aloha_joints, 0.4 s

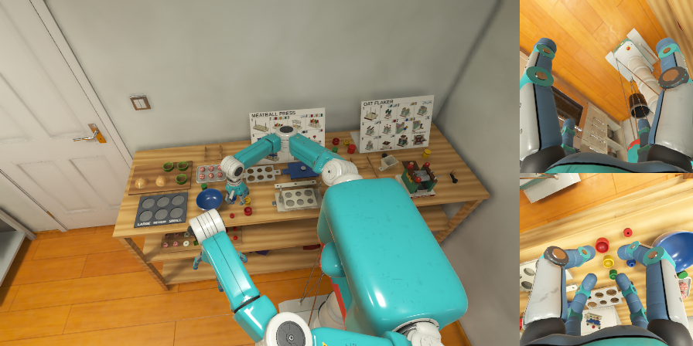R joints 35 72 -29 110 80 -99 104, 403 -405 217, -1 -1 -100, 42 -91 1, 38, tips 0 -26 123, 26 0 123, 0 25 123, -26 0 123. L joints 109 17 -71 60 -75 99 -23, 468 -38 417, 1 0 -100, -1 -100 0, 126, tips 0 73 123, 73 0 123, 0 -73 123, -73 0 123. Torso joints 597. Base. Camera 367 310 1211, -6 -65 -76, -99 14 -4
[1.905, 0.289, -1.245, 1.040, -1.307, 1.732, -0.403, 1.00, 0.000, 0.073, 0.123, 0.073, 0.000, 0.123, 0.000, -0.073, 0.123, -0.073, 0.000, 0.123, 0.608, 1.254, -0.513, 1.923, 1.390, -1.726, 1.808, 0.30, 0.000, -0.026, 0.123, 0.026, 0.000, 0.123, 0.000, 0.025, 0.123, -0.026, 0.000, 0.123, 0.597, 0.000, 0.000, 0.000]

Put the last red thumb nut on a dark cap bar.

[1.905, 0.286, -1.245, 1.035, -1.308, 1.732, -0.405, 1.00, 0.000, 0.073, 0.123, 0.073, 0.000, 0.123, 0.000, -0.073, 0.123, -0.073, 0.000, 0.123, 0.605, 1.227, -0.597, 1.813, 1.331, -1.634, 1.121, 0.30, 0.000, -0.026, 0.123, 0.026, 0.000, 0.122, 0.000, 0.026, 0.123, -0.026, 0.000, 0.123, 0.597, 0.001, 0.000, 0.000]
